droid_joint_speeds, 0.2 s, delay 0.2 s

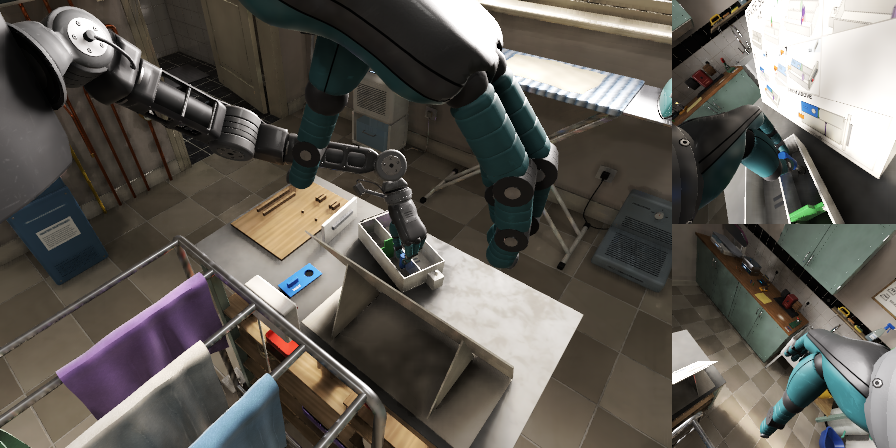R joints 111 13 -76 60 -109 91 -134, 658 -44 663, 0 0 -100, 100 0 0, 96, tips 15 -12 123, 21 106 124, 4 106 125, -13 107 122. L joints 26 34 -7 53 71 -64 -68, 580 448 75, 1 -4 -100, -75 67 -3, 1, tips 15 -35 124, 16 -59 125, 7 -45 63, -10 -42 56. Torso joints 544. Base. Camera 697 -222 806, -29 67 -68, 93 37 -3

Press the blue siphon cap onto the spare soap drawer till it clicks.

[0.00, 0.00, 0.00, 0.00, 0.00, 0.00, 0.00, 0.00, 0.000, 0.000, 0.000, 0.000, 0.000, 0.000, 0.000, 0.000, 0.000, 0.000, 0.000, 0.000, 0.03, -0.03, 0.00, -0.11, 0.00, 0.03, -0.08, 1.00, 0.000, 0.000, 0.000, 0.000, 0.000, 0.000, 0.000, 0.000, 0.000, 0.000, 0.000, 0.000, 0.000, 0.000, 0.000, 0.00]
